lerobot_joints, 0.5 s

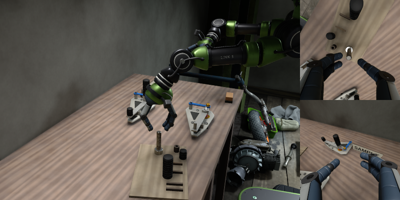R joints 8 -3 90 64 -78 27, 577 -134 212, 75 33 -57, 40 -91 0, 49, tips 0 -34 145, 12 33 146, -12 33 146. L joints 14 13 72 -13 -46 -159, 587 366 119, 0 0 -100, 88 48 0, 36, tips 0 27 145, 12 -26 147, -12 -26 147. Torso joints 829. Base. Camera 396 1188 596, 24 -88 -41, -97 -26 0
{"right_j1.pos": 8.3, "right_j2.pos": -2.7, "right_j3.pos": 89.9, "right_j4.pos": 64.0, "right_j5.pos": -77.8, "right_j6.pos": 26.9, "right_grip.pos": 39, "right_thumb_x.pos": 0.0, "right_thumb_y.pos": -33.8, "right_thumb_z.pos": 145.1, "right_index_x.pos": 11.5, "right_index_y.pos": 32.5, "right_index_z.pos": 146.5, "right_middle_x.pos": -11.5, "right_middle_y.pos": 32.8, "right_middle_z.pos": 146.3, "left_j1.pos": 14.1, "left_j2.pos": 12.7, "left_j3.pos": 71.7, "left_j4.pos": -13.2, "left_j5.pos": -46.0, "left_j6.pos": -159.4, "left_grip.pos": 28, "left_thumb_x.pos": 0.0, "left_thumb_y.pos": 27.1, "left_thumb_z.pos": 145.3, "left_index_x.pos": 11.5, "left_index_y.pos": -26.0, "left_index_z.pos": 146.8, "left_middle_x.pos": -11.5, "left_middle_y.pos": -25.8, "left_middle_z.pos": 146.5, "t1.pos": 829.4, "forward.pos": 0.0, "left.pos": 0.0, "turn_left.pos": 0.0}

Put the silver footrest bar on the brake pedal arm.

{"right_j1.pos": 8.3, "right_j2.pos": -2.7, "right_j3.pos": 89.9, "right_j4.pos": 64.0, "right_j5.pos": -77.8, "right_j6.pos": 27.0, "right_grip.pos": 39, "right_thumb_x.pos": 0.0, "right_thumb_y.pos": -34.3, "right_thumb_z.pos": 145.0, "right_index_x.pos": 11.5, "right_index_y.pos": 32.8, "right_index_z.pos": 146.5, "right_middle_x.pos": -11.5, "right_middle_y.pos": 33.1, "right_middle_z.pos": 146.2, "left_j1.pos": 14.0, "left_j2.pos": 17.0, "left_j3.pos": 53.4, "left_j4.pos": -17.8, "left_j5.pos": -32.5, "left_j6.pos": -153.5, "left_grip.pos": 29, "left_thumb_x.pos": 0.0, "left_thumb_y.pos": 26.4, "left_thumb_z.pos": 145.2, "left_index_x.pos": 11.5, "left_index_y.pos": -26.6, "left_index_z.pos": 146.8, "left_middle_x.pos": -11.5, "left_middle_y.pos": -25.9, "left_middle_z.pos": 146.5, "t1.pos": 829.4, "forward.pos": 0.1, "left.pos": -0.1, "turn_left.pos": 0.0}
